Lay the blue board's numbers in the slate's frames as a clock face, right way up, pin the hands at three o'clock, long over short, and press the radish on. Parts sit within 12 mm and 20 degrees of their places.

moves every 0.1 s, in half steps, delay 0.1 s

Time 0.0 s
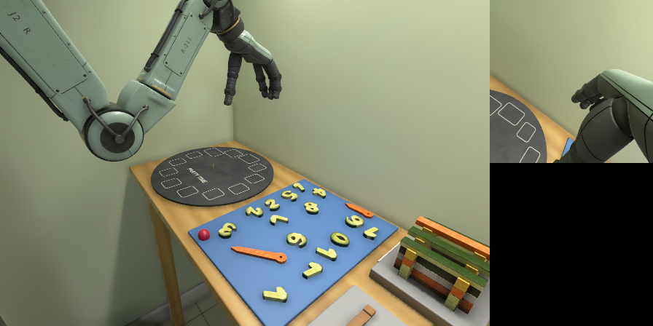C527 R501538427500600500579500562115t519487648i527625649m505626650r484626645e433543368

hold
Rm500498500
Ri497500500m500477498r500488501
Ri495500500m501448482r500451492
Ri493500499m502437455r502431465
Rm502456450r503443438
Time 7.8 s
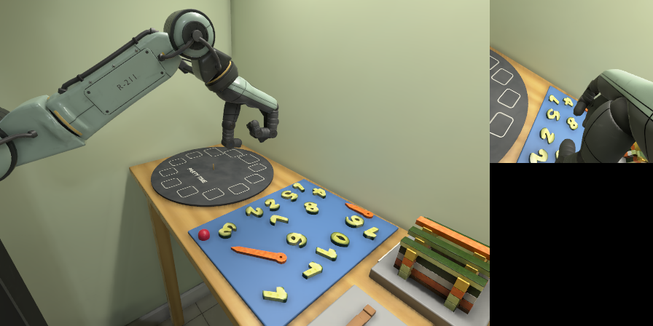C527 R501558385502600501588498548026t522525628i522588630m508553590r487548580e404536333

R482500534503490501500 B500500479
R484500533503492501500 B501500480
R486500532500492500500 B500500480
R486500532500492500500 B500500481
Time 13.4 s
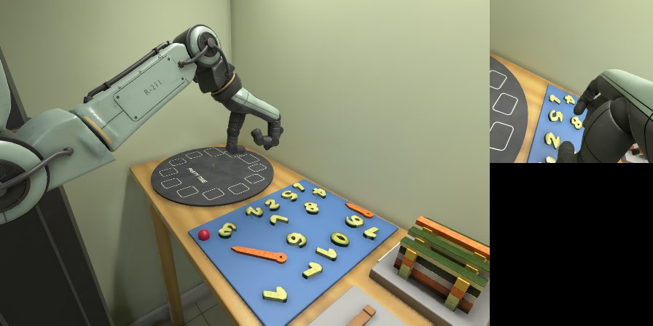C527 R506567391501600500595499531031t521522631i521591633m508553590r487548580e427535312

R563578518499560498500
R557572518501556497500
R554568515501554497500
R551562514499550498500
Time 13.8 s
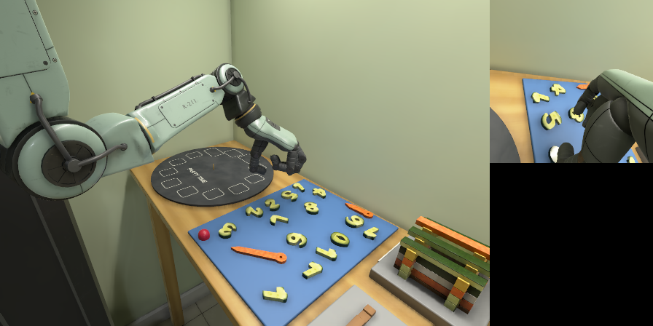C527 R520584395501600500599499486032t521521631i521591633m508553590r487548580e437535326

R540546512499536498500
R523532507499522498500
R510516503499512498500
R502502499500504500500
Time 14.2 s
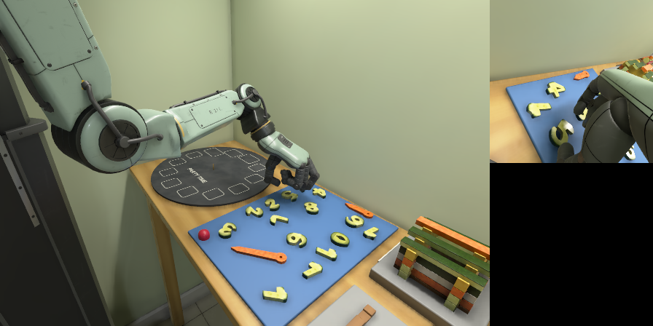C527 R529595397502600499591498459032t521521631i521591633m508553590r487548580e446533338

hold
hold
R500512500500498500500
R499524498500496500500
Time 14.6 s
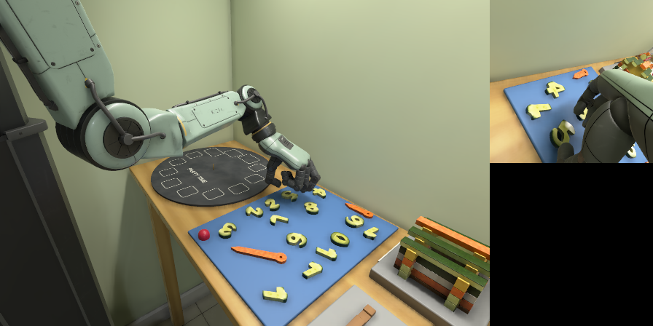C527 R529596397502600499590498457032t521521631i521591633m508553590r487548580e447533339

R499528496
R499526498
R500524500
R501520502
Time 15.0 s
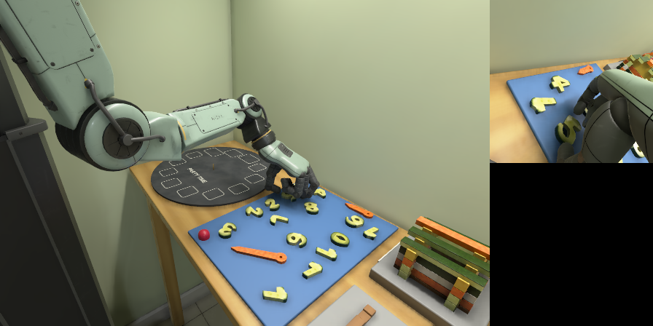C527 R529601397502600499591498458032t521521631i521591633m508553590r487548580e447533338

Rt501500500
R499514498
Rt502500501
hold
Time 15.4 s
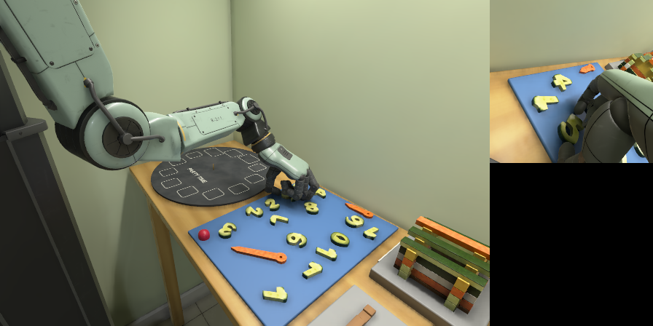C527 R529602397503600499591497458032t520521630i521592632m508553590r487548580e447533339

Rt502502499i501498498
Rt502505498i501495498
R500514500i501494499
R500510500t501503500
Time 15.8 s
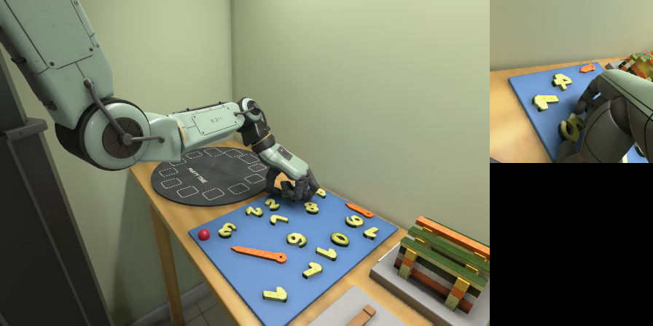C527 R529603397503600499591497458028t521524629i522590630m508553590r487548580e447533339

R499506498i500499501
Ri500499500m500500499r500500499
Rt500503500i500498500m500499496r500500497
Ri500497500r500500496
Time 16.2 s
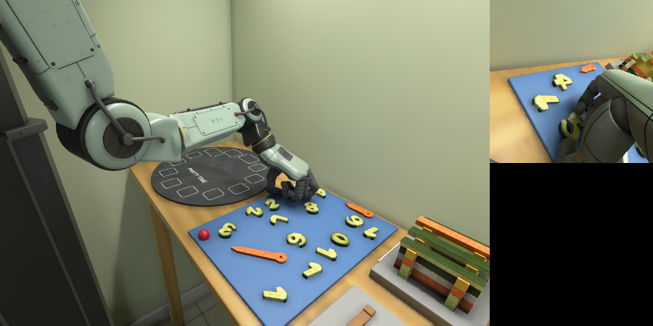C527 R529603397503600499591497458025t522526628i522588630m508553589r487548579e447533339

Rm500500496r500500496
Rm500500496r500500497
Rt500503500m500500496r500501497
R498500501
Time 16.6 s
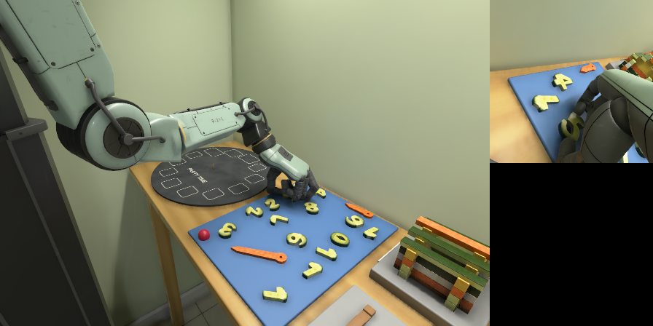C527 R529603397502600499591498458024t522526628i522587630m508552584r487549574e447533339

R497494499m500501497r500501498
R500486500
R500476500t500503499i500497499
R500466500
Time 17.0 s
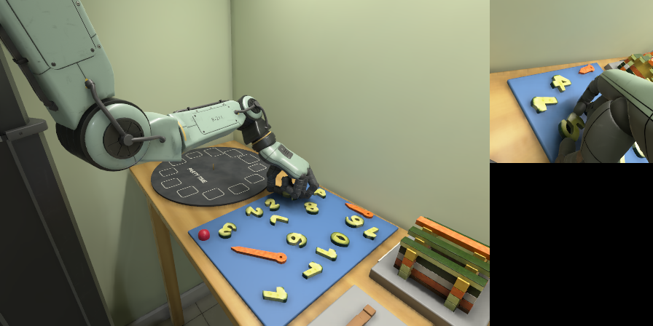C527 R529601397502600499591498458024t522527629i522587631m508553580r487550572e447533338

R500464500
R500478500
hold
R500500500
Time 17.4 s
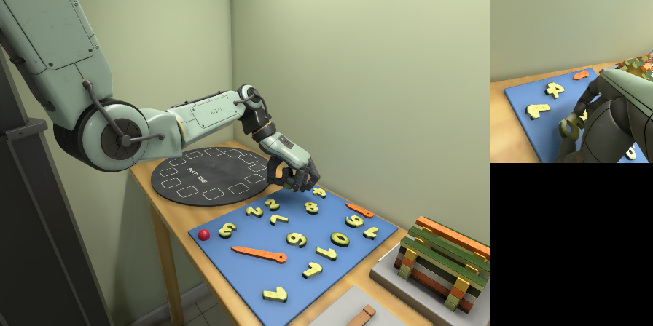C527 R529595397502600499591498458024t522527628i522587630m508553580r487550572e446533338

hold
R496498499500498500500
R475490502500488500500
R449484505500476500500
R418482507500460500500
